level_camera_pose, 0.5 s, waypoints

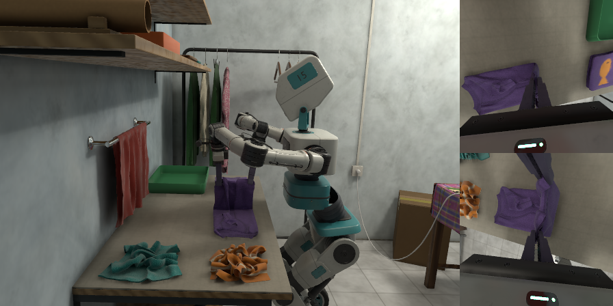R 106 470 1616, -17 95 -28, -8 27 96, 8. L -37 474 1606, 5 98 22, -5 -21 98, 7. Base. Camera 1349, 1 20 98, 100 -3 0
R527618654483595472492527596008 L491618652505598522495479598007 B500500500

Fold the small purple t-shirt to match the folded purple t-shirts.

R527619635484593466492533594008 L491620633506595529494471596007
